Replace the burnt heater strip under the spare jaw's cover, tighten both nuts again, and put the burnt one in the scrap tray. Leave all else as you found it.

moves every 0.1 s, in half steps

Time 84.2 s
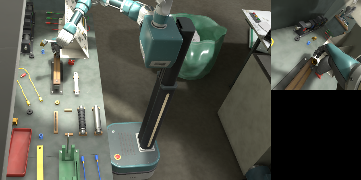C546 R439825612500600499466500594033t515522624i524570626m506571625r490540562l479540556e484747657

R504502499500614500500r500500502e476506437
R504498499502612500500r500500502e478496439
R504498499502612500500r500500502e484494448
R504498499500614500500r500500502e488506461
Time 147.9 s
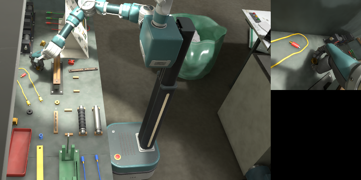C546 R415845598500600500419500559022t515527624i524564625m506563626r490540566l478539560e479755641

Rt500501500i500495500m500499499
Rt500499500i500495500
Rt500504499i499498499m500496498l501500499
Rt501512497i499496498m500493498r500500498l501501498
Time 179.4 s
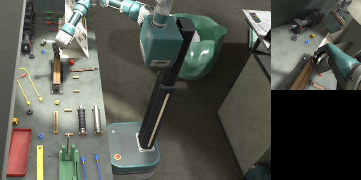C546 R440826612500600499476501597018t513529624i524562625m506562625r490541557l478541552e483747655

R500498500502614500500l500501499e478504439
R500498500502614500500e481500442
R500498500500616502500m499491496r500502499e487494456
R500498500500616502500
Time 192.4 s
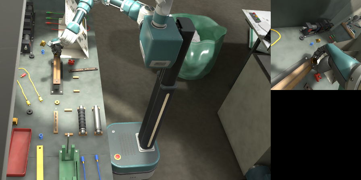C546 R440826612500600499449501586018t513529624i524561625m506562625r490541558l478541553e485746660

R500498500502614502500t504517495i498492497m500492497r500501498e471524432
R500498500502614500500e473500429
R500498500500614500500m499492497r500501499l500500499e478488439
R500496500500614502500e484492450
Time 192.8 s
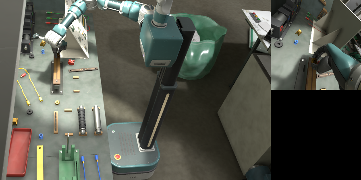C546 R440826613500600500516500599018t514529624i524561625m507562625r490542556l478542551e480748647

R500496500500614502500
R500496500498614502500
R500498502498614502500
R500498502498614502500e501520508
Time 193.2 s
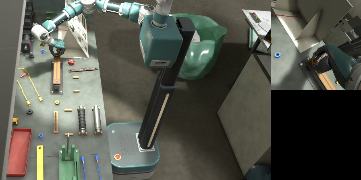C546 R440826613499600500587500549018t514529624i524562625m506562625r490542556l478542551e479752644

R500498502500614502500
R500498502500616502500
R500498502498616502500
R501498504498608502500
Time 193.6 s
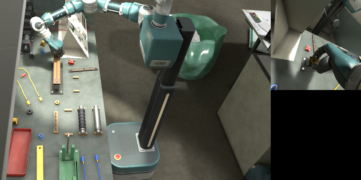C546 R440826613500600501596500472018t514530624i524562625m506563625r490542556l478542551e482754652

R502498502498570502500
R500498502498530502500t506516495r500501500
hold
R500498500500502502500
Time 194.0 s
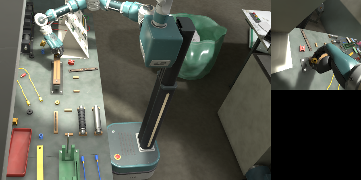C546 R440826613501600500583499444018t513530624i524562625m506563625r490543556l478542551e485755659

hold
hold
R502496502t502508498i499495499m500495498
Rt500499500i500499500m500499500
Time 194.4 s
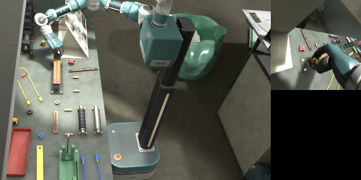C546 R440826613500600500583500444018t514530624i524562625m506563626r490543556l478542551e485755659

Ri500501500m500501500
R500496502500496502500t500499500i500502500m500501500
R500496500500480502500t500498500i500502500m500502500
R502496498500458500500t500497500i500502499m500502499
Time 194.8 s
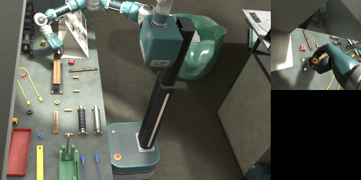C546 R439826613499600500587500451024t514528624i524565626m506567626r490543556l478542551e485755658

R502498498500432500500t501495501i500505500m500505499r500498503l501499503
R500498498500410500500i500505500m501506499r500497504l500499503
R501498496500400500500m501503500r500498506l501498506
R503498495502398500500l500499504
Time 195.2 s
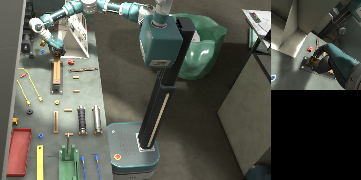C546 R439826613499600499599501511033t515523625i524570625m506572625r490540561l478540555e481754648

R504500497502398500500i500501500m500499500l500500502
R502502498502404500500r500500502l500500502e492478475
R502502498500438500500r500500502
R502500498500474500500r500500502
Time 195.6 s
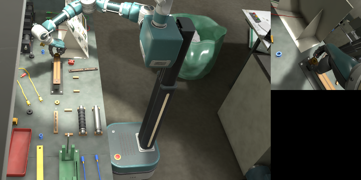C546 R439826613499600500579501561033t515523625i524571625m506571625r490540564l478539558e479750643

Rr500500502l501500501
Rl501500501
hold
Rl500500501
R504498497
R503496495
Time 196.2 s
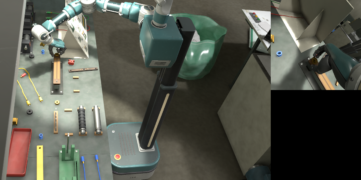C546 R439826613499600500579501561033t515523625i524571625m506571625r490540566l479539560e479750643

hold
R504498497
hold
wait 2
Rt500506500i500495500m500495500
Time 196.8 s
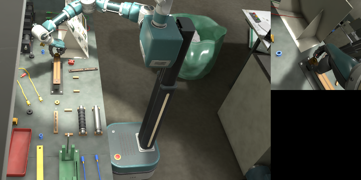C546 R439826612499600500579501561033t515523625i524571625m506571625r490540566l479539560e479750643

hold
R504498499t500506500i500495500m500495500
Rt500505500i500495500m500495500
Rt500500499i500495500m500495500
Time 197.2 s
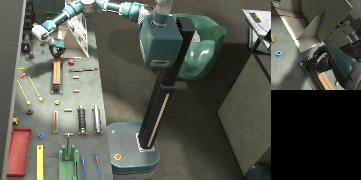C546 R439826612499600500579501561022t515529625i524565625m506566626r490540566l479539560e479750643

Ri500495500m500500499
Rt501507498i499498499m500498498
Rt501515497i499496498m500495498r500500498l500500498
Rt501516496i499495498m500493498r500500497l501500497
hold
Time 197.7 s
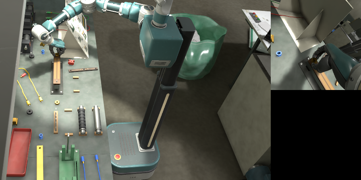C546 R439826612499600500579501561019t515530624i524563625m507565625r490540564l479539558e479750643

R504498499500520500500i499494498r500500497l501501497
R504500499500552500500r500500497
R504500501502584500500l500500498
R504500501502606500500t503514496m499492497r500500497l500500498
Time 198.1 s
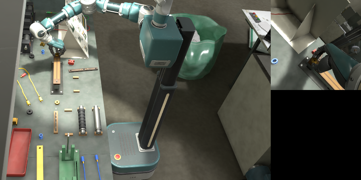C546 R439826613500600500594500534018t512531624i524563625m507565625r490540561l479540555e479752644

R504498499500590500500t505516496i498494498l500500498
R504498499500550500500t506517495i498493498m499490496r500501497l500501498
Rt508518494l500501498
Ri499493498
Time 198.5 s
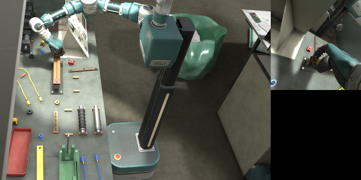C546 R439826613500600501600500493017t511531624i524562625m506565625r490541557l479541552e481754648

Rr499501499l500501499
hold
hold
Rt509518495r500501499
hold
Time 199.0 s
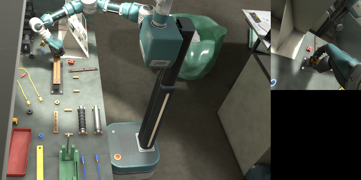C546 R439826613500600501600500493017t512531624i524562625m506565625r490542556l478542551e481754648

hold
R504500499500520500500
R504500499500542502500
R506500499500570502500
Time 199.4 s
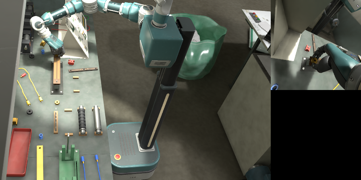C546 R439826613500600501597500475017t513531624i524562625m506565625r490542556l478542551e482755650

R506500499500582502500t509519494i498492498r500501500
R504498499500560500500
R501498496498526500500
Rt500514495i499496498m499488495
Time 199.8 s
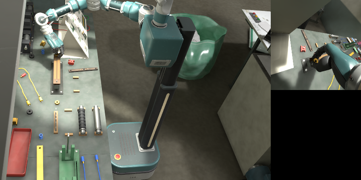C546 R440826614501600500583500444012t521535624i523559624m506565625r490543556l478542551e486755659

Rt497513495
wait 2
Rt496513495i499497499
hold
Rt495513495
hold
Rt494513496
Rt497507498i500499500m500494498
R499496492t501500500i501500500m500499500
Rt500499500i500501500m500501500
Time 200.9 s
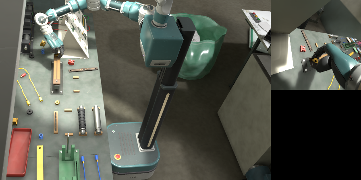C546 R440826614501600500583500444015t521533624i524560624m506566625r490543556l478542551e485755659

Rt500499500i500502500m500501500
Rt499498500i499502500m500502500
Rt499498500i499502500m500503500
Rt496490500i499509500m500508500r500498503l500498502
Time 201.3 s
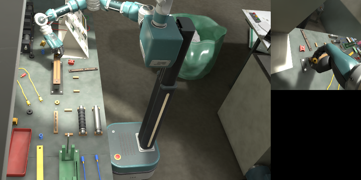C546 R440826613500600500583500444022t521530624i524564625m506569625r490543556l478542551e485755659

Rt494487500i500512500m500506500r500499503l500499503
Rr500498506l501498506
Rt497496501i500504501r500500504
Rr500500504l500500503
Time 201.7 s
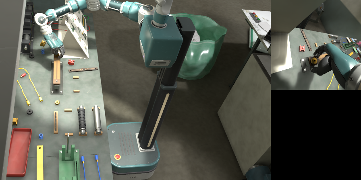C546 R440826613500600500583500444042t515518624i524575625m506574625r490541562l479539557e485755659

Rr500500502l500500502
R504486497500498500500t500501500r500500502l500500502
R503466495500494500500m501500500
R505456481500476500500r500499502
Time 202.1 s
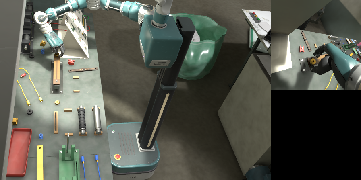C546 R440823613500600500584500446040t515519625i523574626m506574625r490541564l478539559e485754659

R508462462500446500500
R509478444500420500500e464482417
R510490438502408500500
R512496437502404500500
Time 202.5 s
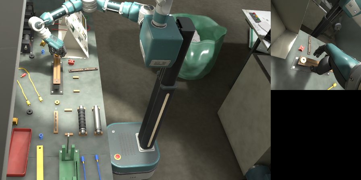C546 R441818602500600500600500499040t515519625i523574626m507574625r490540566l478540559e480750646

R512498437500404500500e478484410
R512498437500404498500e483464409
R512498437500404498500e489460417
R514498437500406500500e492470426
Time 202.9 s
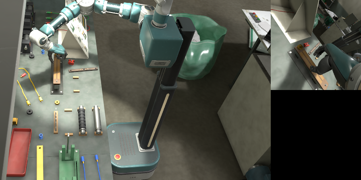C546 R443818589500600500578500562040t515519625i523574626m507574625r490540566l478540559e476744629

R514498437500406500500
R514498437500404500500
R512498437500404498500
R514500437500404498500
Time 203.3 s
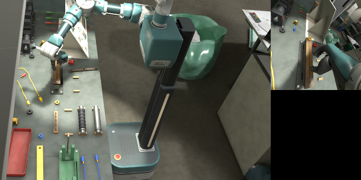C546 R446818578500600500530500595040t515519625i523574626m507574625r490540566l478540559e476740618

R514500437500406500500
R514498437500406500500
R515498439500406500500
R514498437500404500500
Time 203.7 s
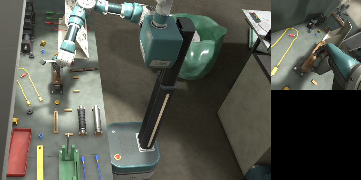C546 R448818566500600501464499593040t515519625i523574626m507574625r490540566l478540559e477735613

R515500439500404500500
R515500439500404498500e499500516
R515500439500406498500e496514525
R513500439498406498500e498504525
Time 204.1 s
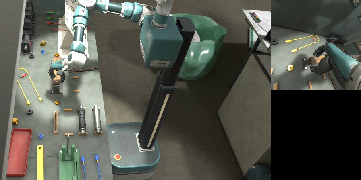C546 R451818552500600501410500543040t515519625i523574626m507574625r490540566l478540559e477733615

R513500439498404498500e498500529
R513506439498404500500e498504527
R513516439498406500500e498512523
R512538447500420500500
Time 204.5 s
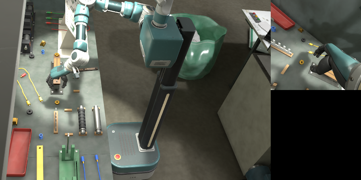C546 R453820540500600501403500478040t515519625i523574626m507574625r490540566l478540559e477733619

R508566464500444498500e495556509
R505578481498470498500e495578509
R501570496
R500544500498498500500
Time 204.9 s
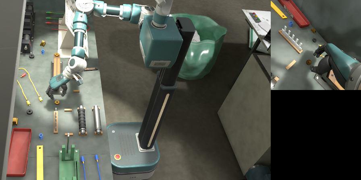C546 R454834537500600500409500459040t515519625i523574626m507574625r490540566l478540559e476745620

R504522499
hold
hold
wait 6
R500500500
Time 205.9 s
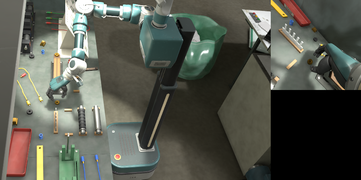C546 R454835536500600500409500459040t515519625i523574626m507574625r490540566l478540559e476747620

hold
hold
hold
R502514498
R501528496
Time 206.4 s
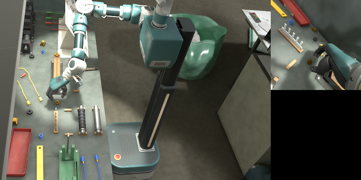C546 R454836537500600500409500459040t515519625i523574626m507574625r490540566l478540559e476748620

R501536496
R499532496500500502500
R502530500
R502524500
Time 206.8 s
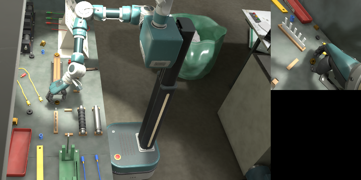C546 R453843536500600500409500459040t515519625i523574626m507574625r490540566l478540559e476752618

R502514500
R502504498
hold
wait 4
Rt500506500i500494500m500495500
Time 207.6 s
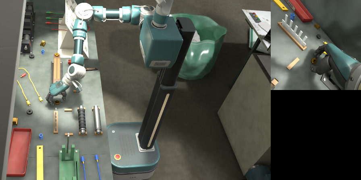C546 R453845536500600500409500459040t515519625i523574626m507574625r490540566l478540559e477754618

R504500499
Ri500494500m500495500
Rt500505500i500494500m500494500
Rt500505500i500494500m500495500
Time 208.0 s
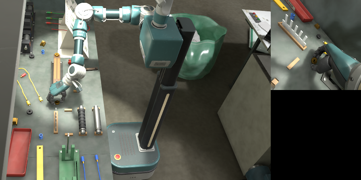C546 R453845536500600500409500459027t515526625i523567626m507568626r490540566l478540559e477754618

Rt500505500i500494500m500494500
Rt500502500i500494500m500494500
Rt500504499i500497499m500498499
Rt501512497i499495498m499497498r500500498l501500499
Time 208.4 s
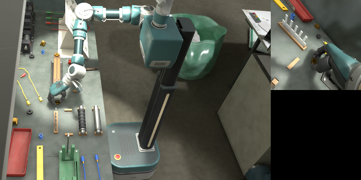C546 R453845536500600500409500459021t515527625i524562626m507563626r490540566l478540559e477754618

Rt502520494i499493497m499494497r500500497l501500497
R502492498t502521493i499491497m499492496
R502478498i499490497m500490496r500500497l500500497
R502458498i498490497r500500497
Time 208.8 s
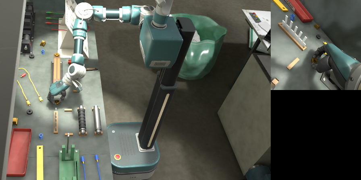C546 R453843536500600500409500459018t515531624i524562625m506564625r490540563l479540556e476753618

R502442500l500500498
R502424500r500500497l501501498
R502406500
R500406510500490500500r500501497l500501498
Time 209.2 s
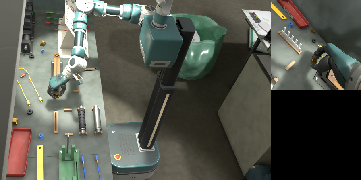C546 R453829536499600500409499459018t515530624i524562625m507564625r491540559l479540554e476743621

R497422531502478500500
R492448550502468500500
R491472558500464498500r499501499l500501498
R491490558500464498500
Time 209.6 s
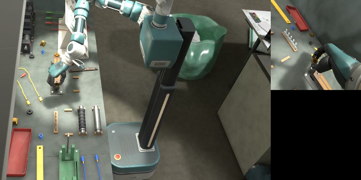C546 R452817545500600500418500442018t515530624i524562625m507564625r490541557l479541552e478733635

R491498556500462498500
R492502552500464500500t501518495r500501499
R494504550500466500500
R494510539500472500500e513498541
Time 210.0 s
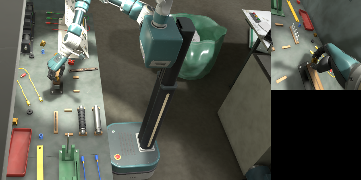C546 R450817555500600500433500426018t515530624i524562625m506564625r490542556l478542551e481730647

R496518527500482500500e507514529
R500520514500490500500e503520516
hold
hold
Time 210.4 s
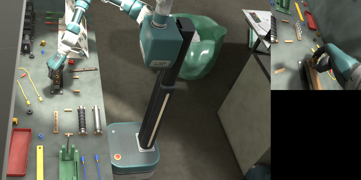C546 R449820560500600499443499418018t515530625i524561625m506564625r490542556l478542551e482733650

hold
hold
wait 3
R506512497502500500500
R507522495
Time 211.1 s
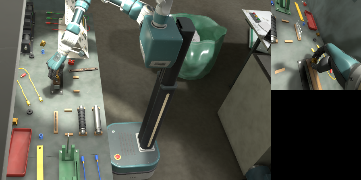C546 R449821560500600500443500418018t515530625i524561625m506564625r490542556l478542551e482733650

R505522495
R503514495t502519494r500501500
R504512497
R504512499
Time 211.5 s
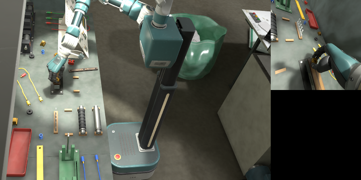C546 R449825559500600500443500418018t515530624i524562625m506564625r490543556l478542551e481736649

hold
hold
R504506499502528500500
R504504497502560500500
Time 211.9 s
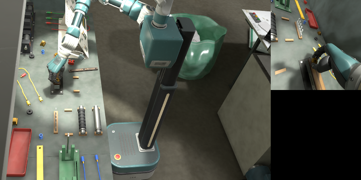C546 R449825559500600501438500421018t515530624i524561625m507564625r490543556l478542551e481738649

R502504498500590500500
R502504498500608502500
R502502498500620502500e480538428
R502502498500622502500
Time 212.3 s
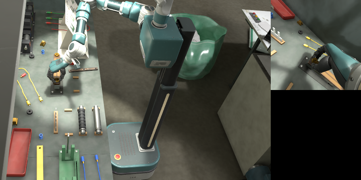C546 R449825559500600500405500469018t515530624i524561625m507564625r490543556l478542551e478747642

R502502498500622502500
R502502498502620502500
R502502500502620502500
R502502500502622502500t504519493
